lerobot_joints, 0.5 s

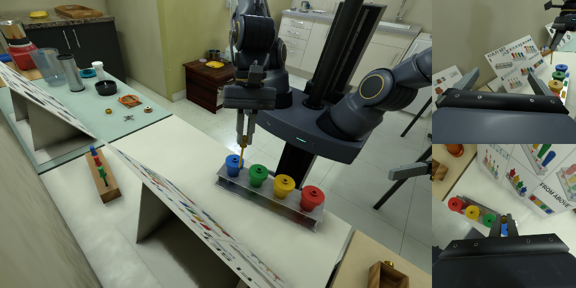R joints -13 33 21 99 -35 42 7, 490 14 1024, 28 27 -92, 69 -72 1, 12. L joints 51 16 -2 120 83 76 8, 435 340 1078, 82 -57 -7, -56 -75 -35, 110. Torso joints 533. Base. Camera 830 218 1329, -58 -50 -64, -68 73 5
{"right_j1.pos": -13.2, "right_j2.pos": 33.1, "right_j3.pos": 20.5, "right_j4.pos": 99.1, "right_j5.pos": -34.9, "right_j6.pos": 41.8, "right_j7.pos": 7.3, "right_grip.pos": 10, "left_j1.pos": 50.6, "left_j2.pos": 16.1, "left_j3.pos": -1.8, "left_j4.pos": 119.5, "left_j5.pos": 83.4, "left_j6.pos": 75.7, "left_j7.pos": 8.2, "left_grip.pos": 100, "t1.pos": 532.9, "forward.pos": 0.0, "left.pos": 0.0, "turn_left.pos": 0.0}

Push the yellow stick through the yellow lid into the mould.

{"right_j1.pos": -26.1, "right_j2.pos": 37.8, "right_j3.pos": 20.9, "right_j4.pos": 99.7, "right_j5.pos": -37.4, "right_j6.pos": 40.7, "right_j7.pos": 15.8, "right_grip.pos": 0, "left_j1.pos": 50.5, "left_j2.pos": 16.1, "left_j3.pos": -1.8, "left_j4.pos": 119.5, "left_j5.pos": 83.4, "left_j6.pos": 75.7, "left_j7.pos": 8.2, "left_grip.pos": 100, "t1.pos": 532.9, "forward.pos": 0.0, "left.pos": 0.0, "turn_left.pos": 0.0}
